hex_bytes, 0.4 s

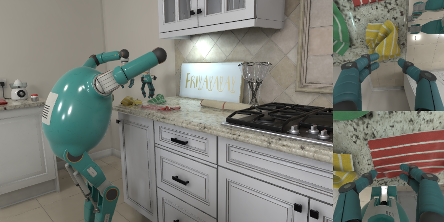R -142 244 1883, 1 100 -2, 66 -2 -75, 50, tips 0 -34 146, 12 33 147, -12 33 146. L -307 184 2023, 1 100 -1, -85 0 -53, 41, tips 0 30 145, 12 -28 147, -12 -29 146. Base. Camera 1242, -1 19 98, 100 3 0

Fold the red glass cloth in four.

81B6E69467D98057059A4800800800800800800800800800800800800800800800AD0800800800800800800800800800800800800
